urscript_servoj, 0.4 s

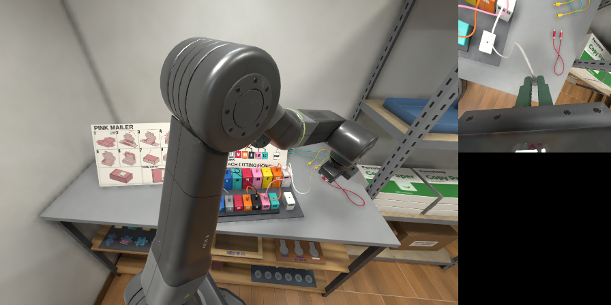R joints 90 29 79 10 46 -89, 18 -589 245, 12 -45 -88, -15 -89 43, 10. Torso joints 427. Base. Head -38 39. Camera -103 -55 681, 62 -48 -62, -61 -79 0
servoj([1.5787, 0.5004, 1.3742, 0.1743, 0.8023, -1.5451])
rq_move(233)
set_torso([0.427])
set_base([0.000, 0.000, 0.0000])
set_head([-0.6564, 0.6722])

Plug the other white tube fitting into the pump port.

servoj([1.6390, 0.5027, 1.5275, 0.7542, 0.8085, -1.7529])
rq_move(255)
set_base([0.000, 0.000, -0.0003])
